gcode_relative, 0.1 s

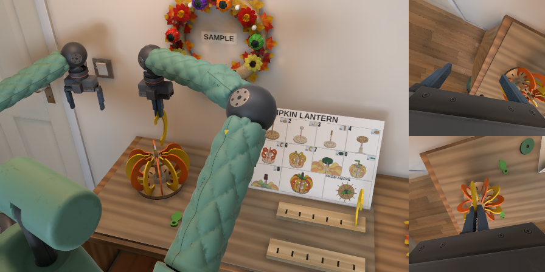R 713 277 286, 0 0 -100, 29 -96 0, 4. L 639 574 265, 0 0 -100, 42 -91 0, 110. Camera -173 -580 1022, 66 49 -57, 57 -82 -5

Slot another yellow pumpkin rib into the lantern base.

T1 G91 G1 X0.4 Y0.2 Z-22.7 A0.0 B0.0 C0.0 S0.0
T2 G91 G1 X0.1 Y-0.1 Z0.0
